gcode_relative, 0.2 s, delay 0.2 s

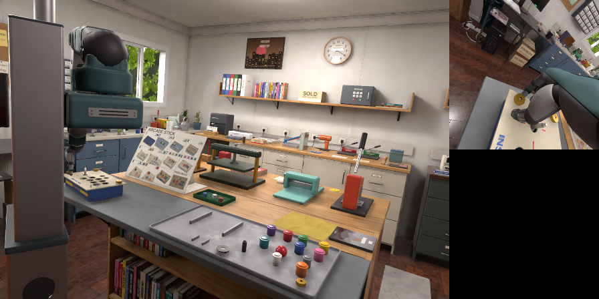R 64 598 78, 0 1 -100, 4 100 1, 19, tips 16 25 124, 15 74 126, 7 44 74. Base. Camera -138 -836 452, 58 80 -16, 82 -57 9

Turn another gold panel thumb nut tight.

G91 G1 X-9.5 Y4.5 Z-0.1 A0.0 B0.1 C0.8 S16.3
M100 (index) 0.1 0.9 0.9
